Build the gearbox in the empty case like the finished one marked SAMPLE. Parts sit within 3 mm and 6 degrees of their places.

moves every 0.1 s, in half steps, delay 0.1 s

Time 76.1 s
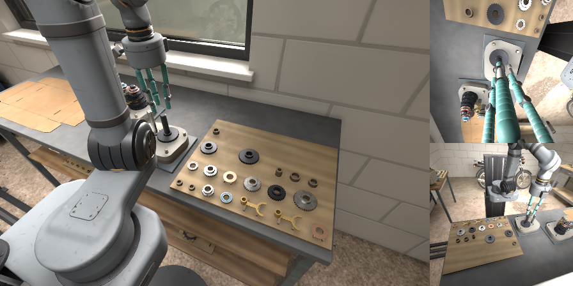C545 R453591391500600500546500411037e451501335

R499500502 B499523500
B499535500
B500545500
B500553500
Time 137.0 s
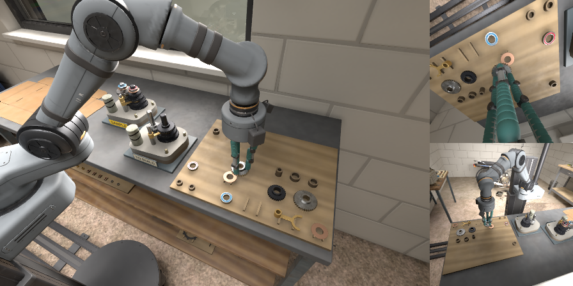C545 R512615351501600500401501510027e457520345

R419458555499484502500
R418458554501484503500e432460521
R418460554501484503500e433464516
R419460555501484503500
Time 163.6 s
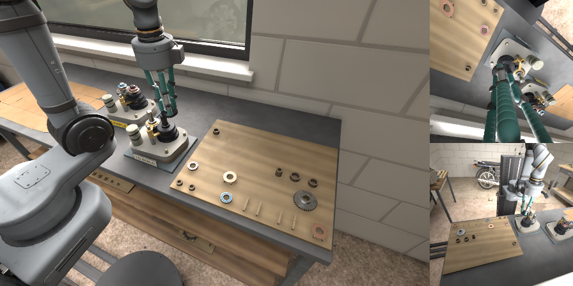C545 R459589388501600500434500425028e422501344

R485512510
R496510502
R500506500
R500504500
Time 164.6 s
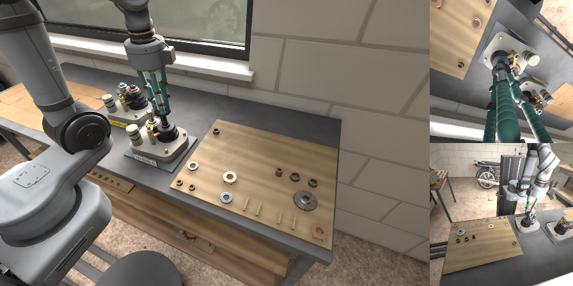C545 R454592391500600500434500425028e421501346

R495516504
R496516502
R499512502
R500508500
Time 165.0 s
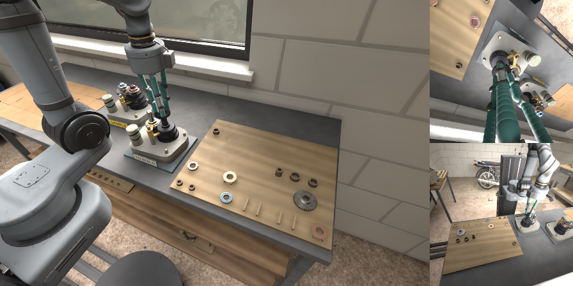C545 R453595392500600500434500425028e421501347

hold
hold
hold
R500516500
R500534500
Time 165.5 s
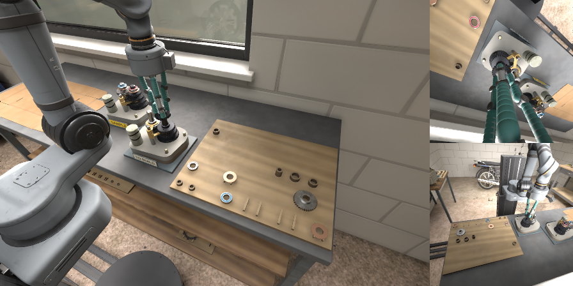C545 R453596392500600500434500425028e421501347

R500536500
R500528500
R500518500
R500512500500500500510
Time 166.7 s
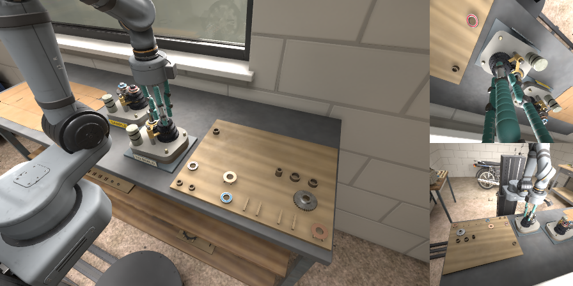C545 R454601392500600500434500425037e423501350

R524448486
R549474471
R573500455
R588516445
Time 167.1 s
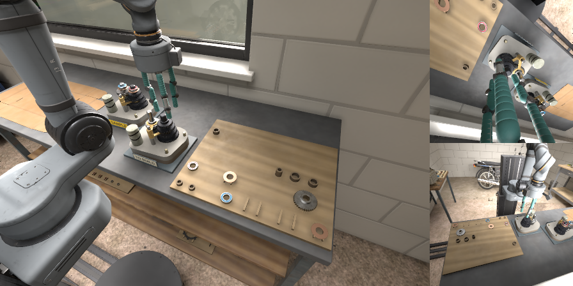C545 R461592387501600500434501425053e423501345

R591522444
R591526444
R591526444
R591524444
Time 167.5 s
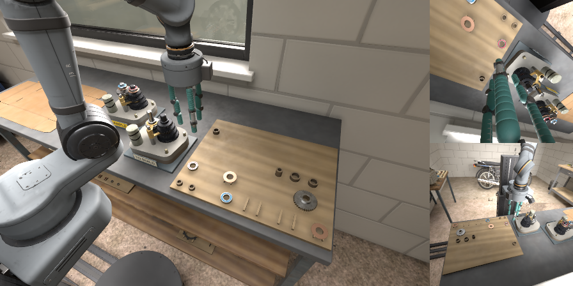C545 R481597375500600500434500425053e435501344

R592524443
R593524444
R591524444
R591526444
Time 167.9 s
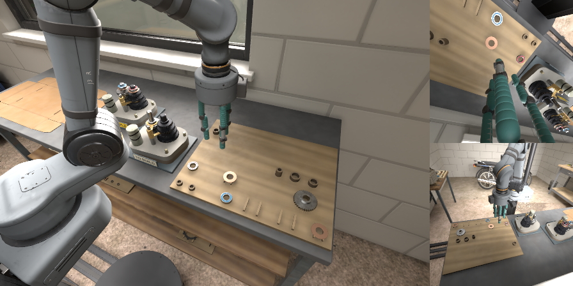C545 R501603363500600500434500425053e451504342

R590526446
R591524444
R591524444
R591524444
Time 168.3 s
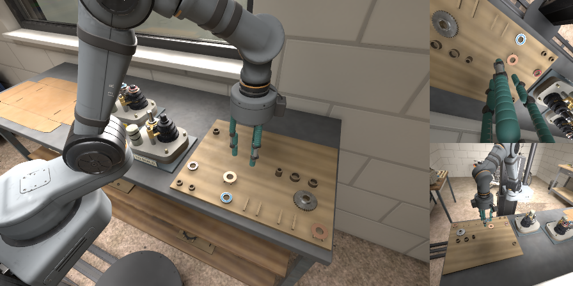C545 R521608351500600500434499425053e468509338

R592526445501500498500
R591526447
R591524447
R589524448
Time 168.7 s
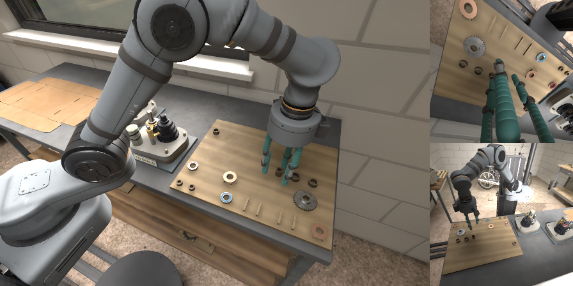C545 R541614339499600500434499425053e485518332

R585524450
R566524462
R541522478
R518518492
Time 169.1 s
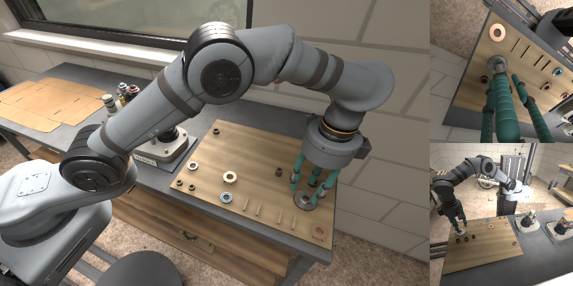C545 R557619329499600500434499425053e500531324

R507512500
R503508502
hold
hold
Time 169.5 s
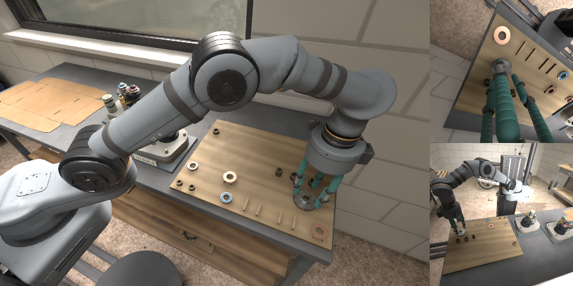C545 R559622329500600500434500425053e502534324

R500500500
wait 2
R498514499500500500488
R496526500
R497528501
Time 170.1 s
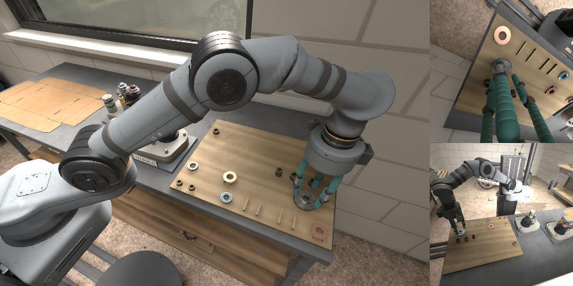C545 R559623329500600500434500425052e502534324

R500520500
R500514500
R500510500
hold
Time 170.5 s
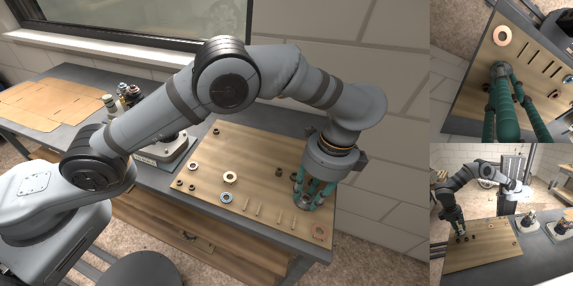C545 R558628329500600500434500425041e503536324

hold
hold
R500500500500500500478
hold
hold
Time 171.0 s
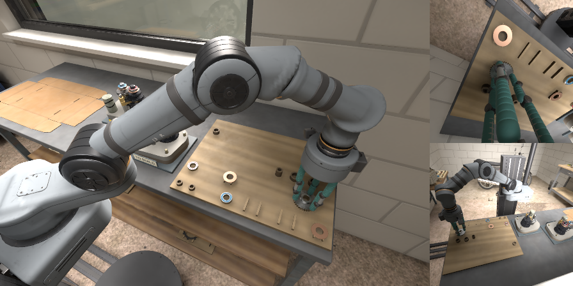C545 R558628329500600500434500425039e503536324

hold
hold
hold
hold
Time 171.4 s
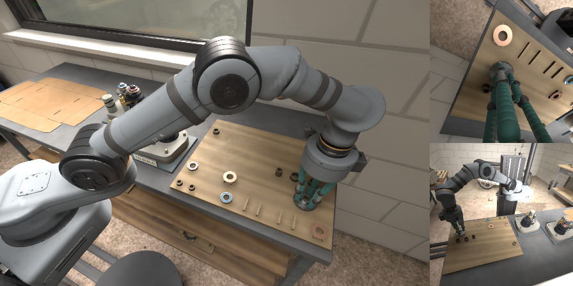C545 R558628329500600500434500425028e503536324

hold
hold
hold
R495476501
R486456508
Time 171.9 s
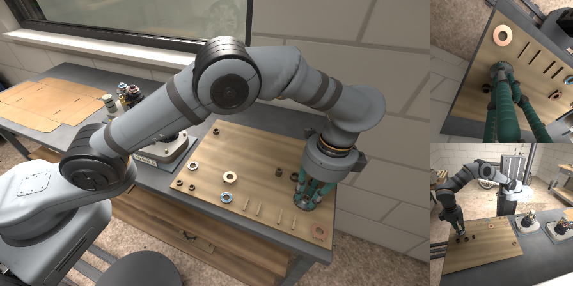C545 R558628329500600500434500425028e503536324

R464448523
R439454536
R423462548
R414468552
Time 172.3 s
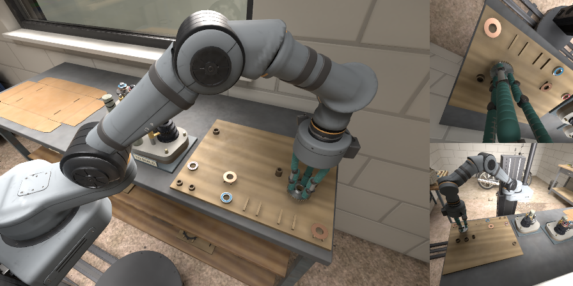C545 R551619333501600500434501425028e495526327

R410470554
R411470552e431452527
R410470554e430458524
R411470552e430464524
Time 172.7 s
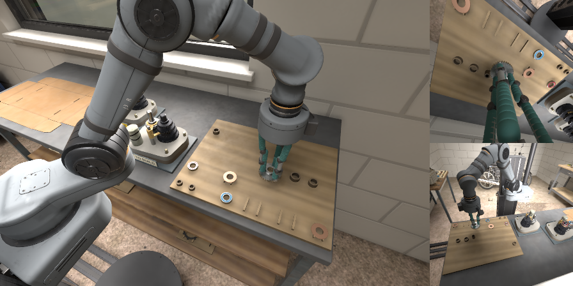C545 R532612344501600500434501425028e479514334

R410470554
R410470554
R411470552
R414470552
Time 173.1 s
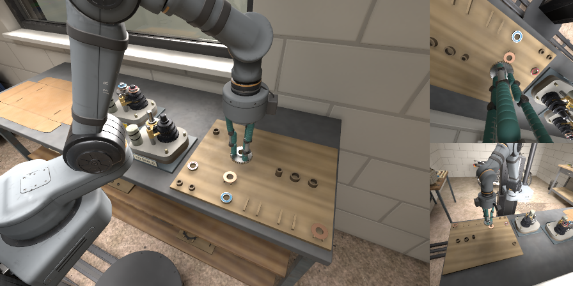C545 R512606356501600500434501425028e462506339

R413470553
R412470555
R412470555499500502500
R411472552
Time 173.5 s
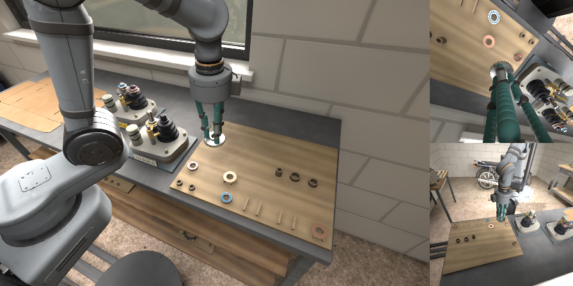C545 R493600367501600500434501425028e445502342

R413472553
R413470553
R413472553
R411476552
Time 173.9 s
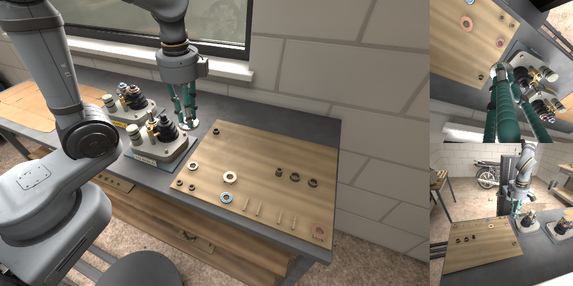C545 R474594378501600500434500425028e430501343

R410482554
R412486555
R416490553
R423492548
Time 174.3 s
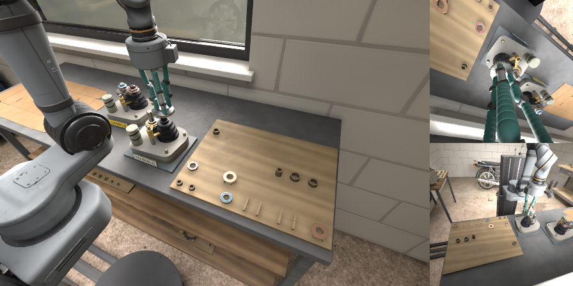C545 R454590390500600500434500425028e420501345

R443502534
R466510519
R486512508
R496510502500500500500
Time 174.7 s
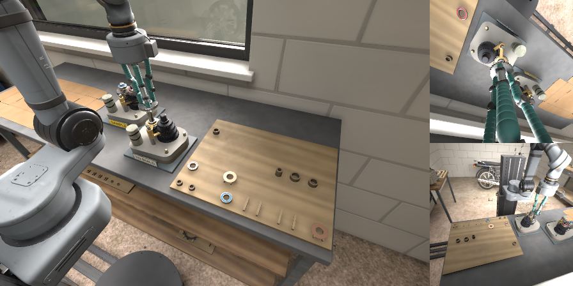C545 R441590397500600500434500425028e415501347

R500506500
hold
R500500500
hold
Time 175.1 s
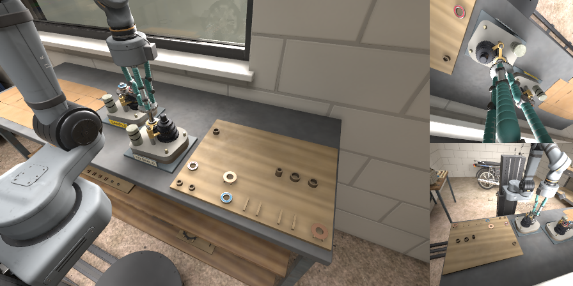C545 R441592398500600500434500425028e415501348

R500500500
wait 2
R499508497
R499516497
R498516499
R500512500
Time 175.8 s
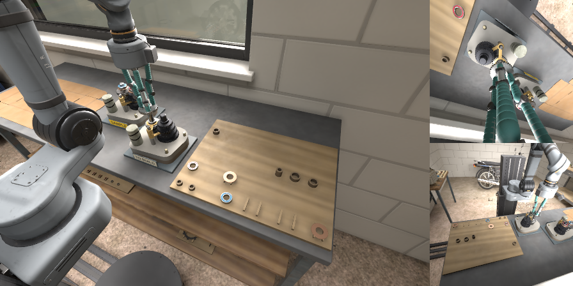C545 R441594397500600500434500425028e415501349

R500508500
hold
hold
hold
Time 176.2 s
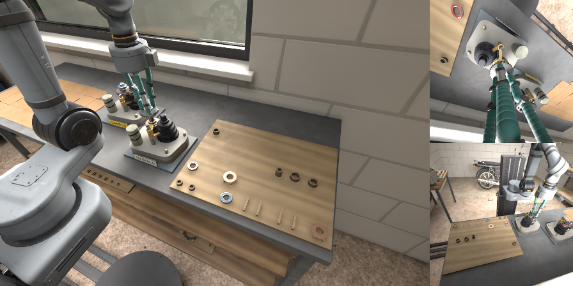C545 R441596397500600500434500425028e415501349

R500516500
R500534500
R500536500
R500526500
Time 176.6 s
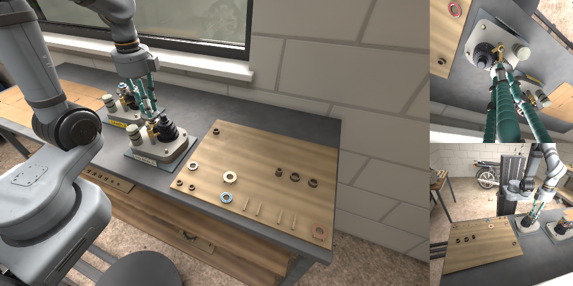C545 R441601397500600500434500425028e416501351

R500516500
R500512500500500500510
R500506500500500500509
R500502500
